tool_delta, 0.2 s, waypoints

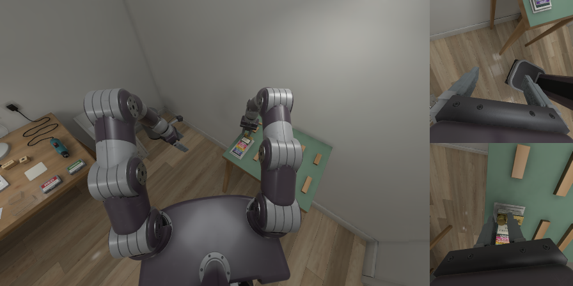R 197 707 554, 0 100 -1, 95 -1 -32, 27. L -176 654 447, 43 90 8, 38 -10 -92, 94. Base. Camera 766, 0 83 56, 100 0 0

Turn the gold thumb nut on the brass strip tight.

R500500500500500534483 L500499501500500500500 B500500500
